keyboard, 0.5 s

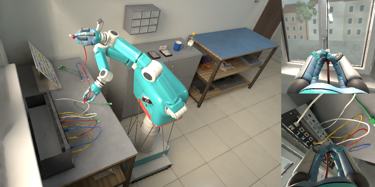R -228 969 985, -56 70 -44, 69 9 -72, 3, tips 0 -2 120, 6 0 122, 0 14 122, -17 0 122. L -242 478 917, -74 -27 -61, -29 -69 66, 1, tips 0 -1 120, 7 0 123, 0 -16 122, -15 0 122. Base. Camera 1164, 10 66 75, 99 -14 0

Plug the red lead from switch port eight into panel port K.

R> a7 w6 i3 q4 j4 x3 L> a1 w1 x1 middle 0 0 -1
